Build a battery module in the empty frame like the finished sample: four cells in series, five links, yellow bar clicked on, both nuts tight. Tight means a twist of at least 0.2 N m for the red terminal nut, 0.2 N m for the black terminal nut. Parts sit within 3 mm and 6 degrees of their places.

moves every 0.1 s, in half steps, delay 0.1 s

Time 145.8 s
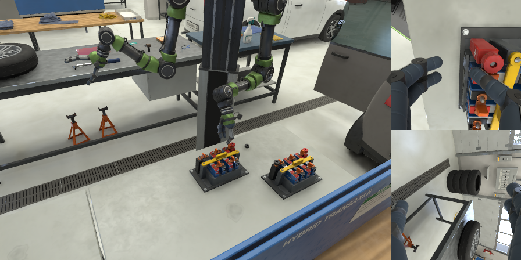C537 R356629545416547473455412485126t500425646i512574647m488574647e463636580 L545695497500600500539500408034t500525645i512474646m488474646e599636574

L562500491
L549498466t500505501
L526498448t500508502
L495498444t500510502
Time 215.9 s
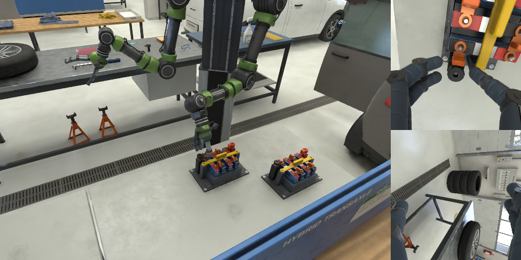C537 R356629545416547472455412485126t500425646i512574647m488574647e463636580 L513690466500600500554500416036t500527645i512474647m488474647e566632541

hold
hold
L491518505
L480536507
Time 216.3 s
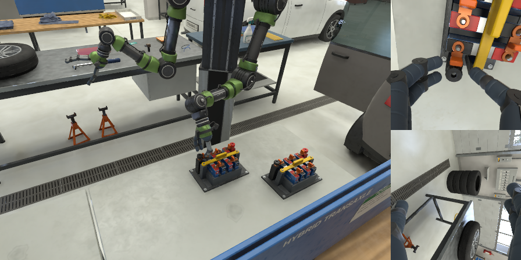C537 R356629545416547472455412485126t500425646i512574647m488574647e463636580 L513691466500600500554500416036t500527645i512474647m488474647e566632541

L465534505
L456520501
L453506504
L453500515
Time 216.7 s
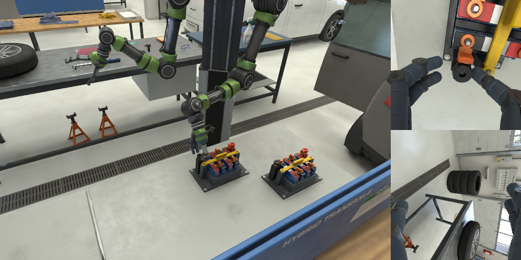C537 R356629545416547472455412485126t500425646i512574647m488574647e463636580 L507695466500600500554500416040t500531646i512474647m488474647e561630539

L464500535t500496500
L481500551t500493500
L509500556t500491499
L538500555t500490498
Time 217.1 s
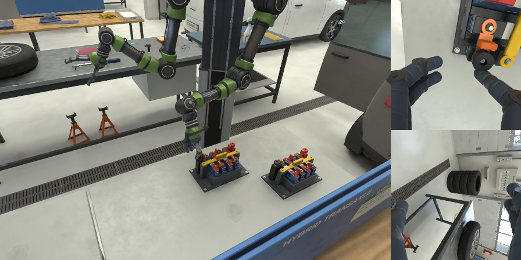C537 R356630545416547473455412485126t500425646i512574647m488574647e463636580 L501695470499600499553500415038t500529646i512474647m488474647e560630540

L549494549t500493498
L542486535
L531470515t500502501
L525464493t500504501
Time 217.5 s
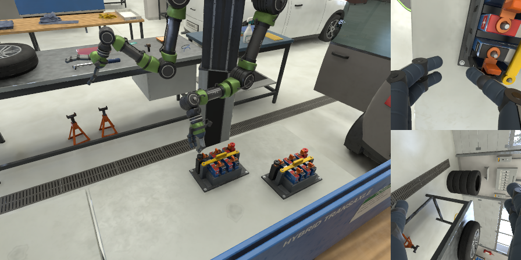C537 R357629546416547472455412485126t500425646i512574647m488574647e464636580 L508693477500600500554500416032t500523645i512474647m488474647e566633545

L528472453t500504501
L533490425t500503500
L521518435t500502500
L500536463
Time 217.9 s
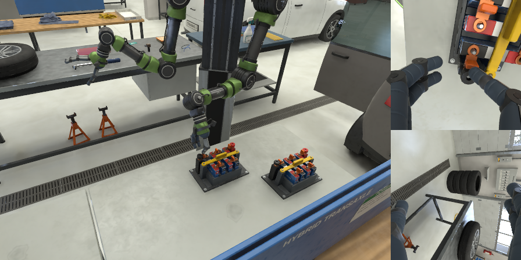C537 R356630545416547472455412485126t500425646i512574647m488574647e463636580 L512691468500600500554500416036t500527645i512474647m488474647e566632542

L477534488
L461518495
L451506503
L451500514
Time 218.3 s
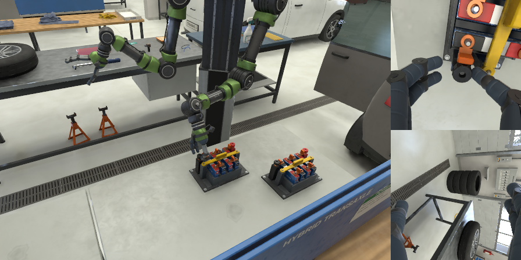C537 R357629545416547472455412485126t500425646i512574647m488574647e463636580 L507695466500600500554500416040t500531646i512474647m488474647e561630539

L462500534t500496500
L482500549t500493499
L511502557t500492499
L538500555t500491499
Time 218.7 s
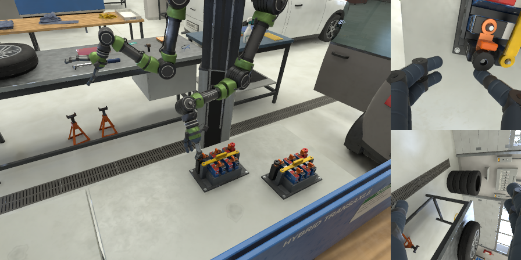C537 R356630545416547473455412485126t500425646i512574647m488574647e463636580 L501695470499600499554500416038t500529646i512474647m488474647e560630540

L549496549t500493499
L542486535
L531470515t500503500
L525462493t500504501
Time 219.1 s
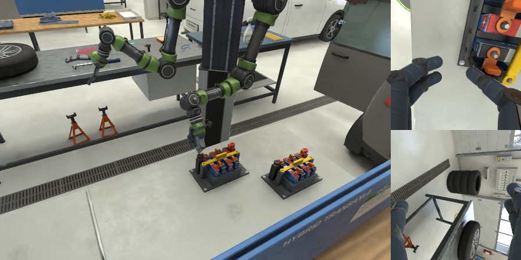C537 R357629546416547472455412485126t500425646i512574647m488574647e464636580 L508693477500600500554500416032t500523645i512474647m488474647e566633545

L527470455t500504501
L533490427
L521518435
L500538463
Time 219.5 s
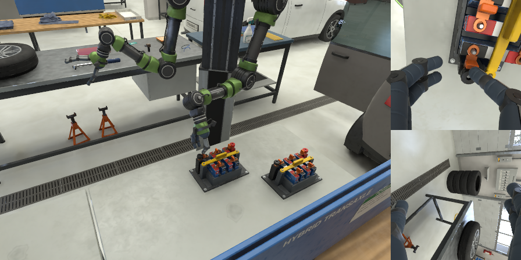C537 R356630545416547472455412485126t500425646i512574647m488574647e463636580 L512691468500600500554500416035t500526646i512474647m488474647e566632542

L478534486
L461518495
L453506504
L449498513t500499499
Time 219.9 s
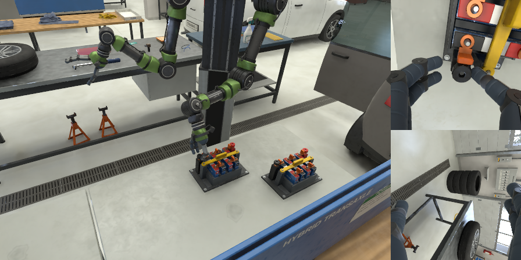C537 R357629545416547472455412485126t500425646i512574647m488574647e463636580 L507695466500600500554500416039t500530646i512474647m488474647e561630539

L453490515
L466480510t500494499
L504470502t500493499
L544466494t500497500
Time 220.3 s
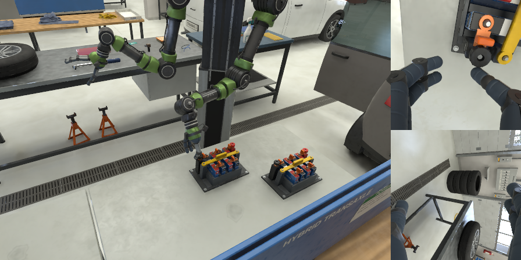C537 R356630545416547472455412485126t500425646i512574647m488574647e463636580 L501693467500600500554500416036t500527645i512474647m488474647e558629537

L573474491t500499500
L578488494t500501500
L560496497
hold
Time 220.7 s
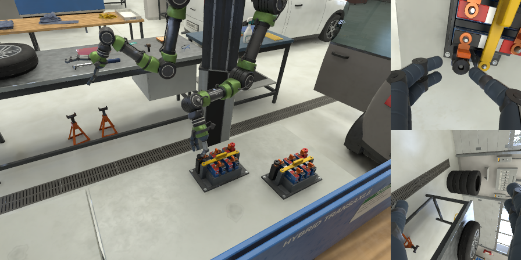C537 R357629545416547472455412485126t500425646i512574647m488574647e463636580 L512690466500600500554500416036t500527645i512474647m488474647e565632541

hold
L504498502
hold
hold
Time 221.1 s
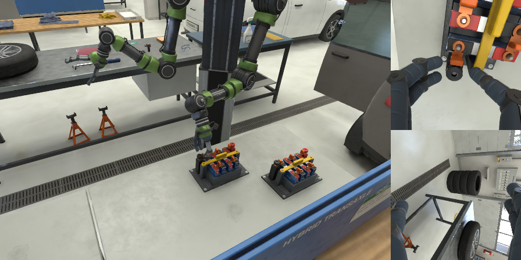C537 R356630545416547472455412485126t500425646i512574647m488574647e463636580 L513690466500600500554500416036t500527645i512474647m488474647e566632541

hold
hold
L504498502
L504498502
